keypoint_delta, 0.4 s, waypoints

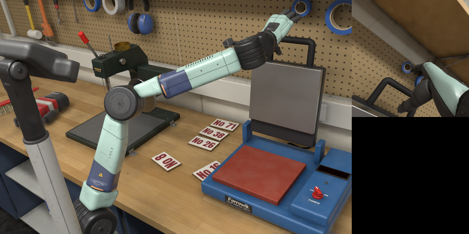R 301 369 1135, 53 56 64, 36 -83 43, 96, tips 15 -9 124, 21 103 125, 4 103 125, -13 104 122, -28 102 103. Camera 1764, -6 48 87, 99 11 0

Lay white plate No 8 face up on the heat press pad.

R498497498501498501499506498t500499500i500501500m500492500r500496500l500500500
